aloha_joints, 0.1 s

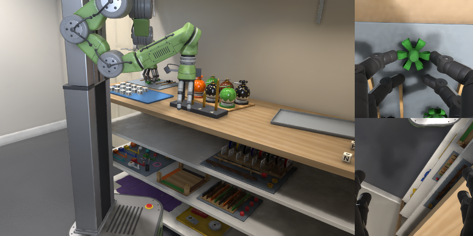R joints -6 -55 87 85 105 165 21, 349 -168 160, 0 0 -100, 0 100 0, 126, tips 18 -74 147, 18 74 147, -18 74 147, -18 -74 147. L joints 96 33 19 42 142 115 13, 20 748 34, 0 0 -100, -85 53 0, 40, tips 18 27 147, 18 -29 147, -18 -20 145, -18 20 145. Torso joints 752. Base. Camera 435 -1280 478, -10 94 -33, 99 12 4
[1.680, 0.570, 0.337, 0.734, 2.475, 2.013, 0.235, 0.32, 0.018, 0.027, 0.147, 0.018, -0.029, 0.147, -0.018, -0.020, 0.145, -0.018, 0.020, 0.145, -0.101, -0.953, 1.526, 1.491, 1.831, 2.879, 0.360, 1.00, 0.018, -0.074, 0.147, 0.018, 0.074, 0.147, -0.018, 0.074, 0.147, -0.018, -0.074, 0.147, 0.752, 0.000, 0.000, 0.000]

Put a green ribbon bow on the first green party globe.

[1.639, 0.431, 0.481, 0.837, 2.379, 2.180, 0.172, 0.19, 0.018, 0.021, 0.145, 0.018, -0.020, 0.145, -0.018, -0.020, 0.145, -0.018, 0.020, 0.145, -0.099, -0.951, 1.525, 1.490, 1.832, 2.878, 0.359, 1.00, 0.018, -0.074, 0.147, 0.018, 0.074, 0.147, -0.018, 0.074, 0.147, -0.018, -0.074, 0.147, 0.752, 0.000, 0.000, 0.000]
